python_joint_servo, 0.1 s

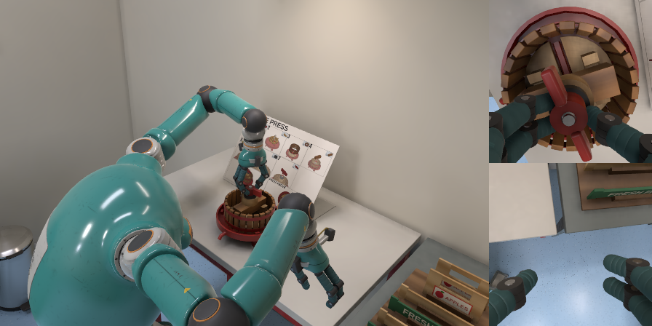R joints 144 104 -98 129 99 -86 115, 433 -320 178, 31 -6 -95, 45 -87 20, 59, tips 0 -39 145, 12 37 146, -12 38 146. L joints 124 72 -72 121 114 -94 -91, 399 149 162, 0 0 -100, 98 17 0, 20, tips 0 19 145, 12 -19 146, -12 -18 146. Torso joints 399. Base. Camera 81 -932 882, 23 84 -49, 97 -24 4
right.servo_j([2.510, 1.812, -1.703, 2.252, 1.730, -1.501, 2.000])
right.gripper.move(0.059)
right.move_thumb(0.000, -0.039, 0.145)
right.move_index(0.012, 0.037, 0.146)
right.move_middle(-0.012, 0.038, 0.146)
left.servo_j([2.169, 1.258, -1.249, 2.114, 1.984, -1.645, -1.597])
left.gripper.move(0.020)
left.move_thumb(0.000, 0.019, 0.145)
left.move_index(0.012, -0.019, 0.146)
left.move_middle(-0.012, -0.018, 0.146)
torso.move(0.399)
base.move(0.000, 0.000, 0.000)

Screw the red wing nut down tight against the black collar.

right.servo_j([2.510, 1.813, -1.703, 2.254, 1.730, -1.501, 2.001])
right.gripper.move(0.060)
right.move_index(0.012, 0.038, 0.146)
right.move_middle(-0.012, 0.038, 0.147)
left.servo_j([2.166, 1.257, -1.239, 2.114, 1.986, -1.652, -1.650])
left.gripper.move(0.006)
left.move_thumb(0.000, -0.002, 0.135)
left.move_index(0.012, -0.002, 0.140)
left.move_middle(-0.012, -0.002, 0.140)
